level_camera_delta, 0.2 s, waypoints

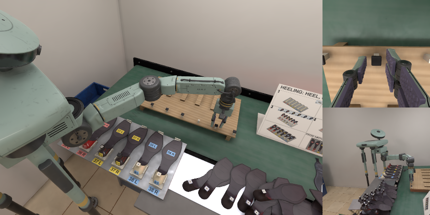R 325 694 589, 0 100 0, -92 0 40, 32. Base. Camera 783, 2 70 71, 100 -3 0

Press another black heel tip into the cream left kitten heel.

R500504500500500500476 B500500500
